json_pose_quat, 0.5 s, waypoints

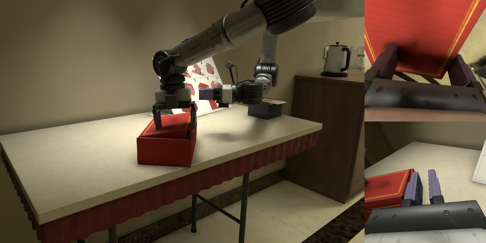R 393 -5 156, 95 -30 -5, -30 -95 -2, 14. L 516 204 108, -9 2 -100, -96 26 9, 91. Base. Camera 621 1006 338, -15 -95 -27, -99 15 1
{"right": {"position": [0.393, -0.005, 0.156], "rotation": [0.098, 0.714, -0.118, 0.683], "gripper": 0.014}, "left": {"position": [0.516, 0.204, 0.108], "rotation": [0.028, 0.607, -0.793, -0.036], "gripper": 0.091}, "base": [0.000, 0.000, 0.000]}

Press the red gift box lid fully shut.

{"right": {"position": [0.391, -0.005, 0.156], "rotation": [0.097, 0.715, -0.119, 0.682]}, "left": {"position": [0.466, 0.217, 0.132], "rotation": [0.004, 0.608, -0.794, -0.008], "gripper": 0.090}}
